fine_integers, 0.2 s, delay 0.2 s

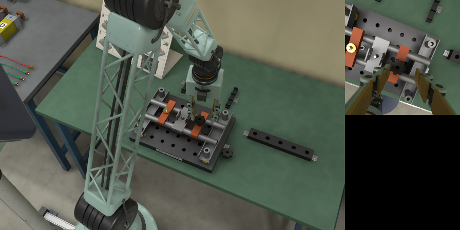R 501 -254 177, 0 0 -100, -10 -99 0, 65. Base. Camera -335 -282 1368, 57 10 -82, 12 -99 -4
50090,-25424,17675,31353,-1632,41,6515,0,0,0

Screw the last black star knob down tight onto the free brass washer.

47112,-30178,18080,30629,7034,-21,6843,-1,5,2
